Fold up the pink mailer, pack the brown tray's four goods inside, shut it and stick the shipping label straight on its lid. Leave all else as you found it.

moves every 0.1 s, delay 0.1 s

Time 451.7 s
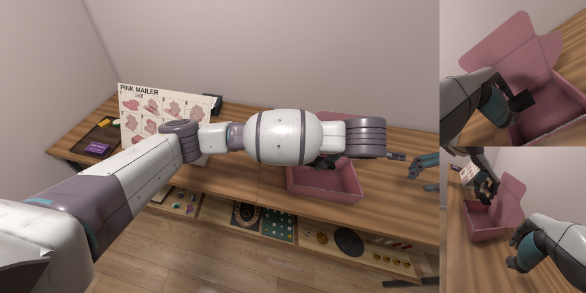C549 R664620322484598510450483585028t521534653i530582655m506582655e654596193 L591623342499600500480500402022t522471653i523414654m509444578e475591337 E514549

L528543497e519501493
L510539500e504493502
L500534502e496499502
L497533502e494509497
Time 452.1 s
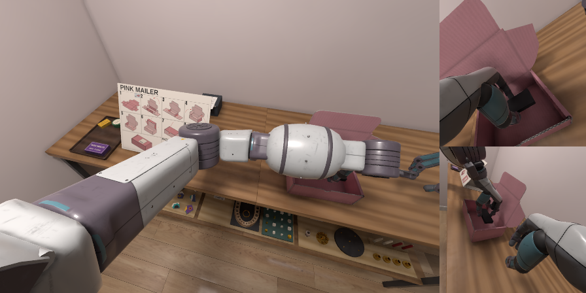C549 R664620322484598510450483585028t521534653i530582655m506582655e654596194 L605639340499600500479500402022t522471653i523414654m509444578e485591334 E514549

L498530500e496514495
L500520501e498509496
L500512500
L499507500
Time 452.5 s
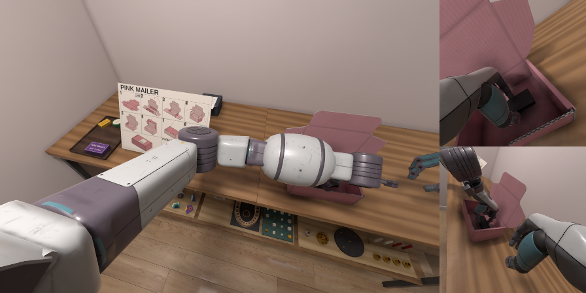C549 R664620322484598511450482585028t521534653i530582655m506582655e654596193 L605651341500600500479500402022t522471653i523414654m509444578e484595332 E514549

L499504500
hold
hold
hold
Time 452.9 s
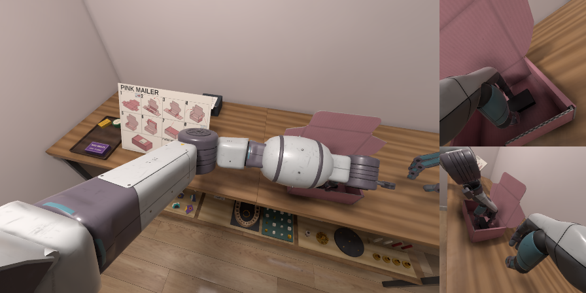C549 R664620322484598511450482585028t521534653i530582655m506582655e654596194 L605652341500600500479500402022t522472653i523415654m509445578e484596332 E514549

L500502500t501493499i501506499
L500501500t500499500i500500501
L500500500t500501500i500499500
L500499501
